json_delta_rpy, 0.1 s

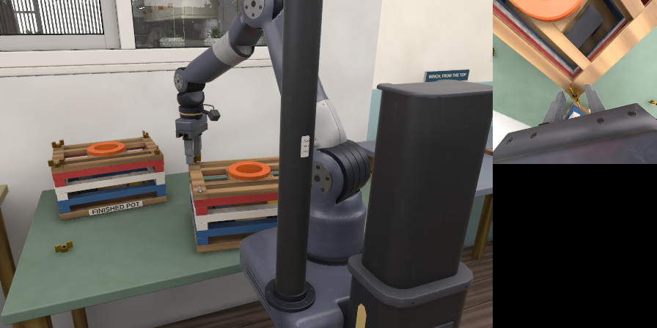R 485 196 188, 0 0 -100, -78 63 0, 39. Base. Camera -546 417 549, 88 -33 -34, -35 -94 0

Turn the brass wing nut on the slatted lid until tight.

{"arm": {"grip": 0.42}}
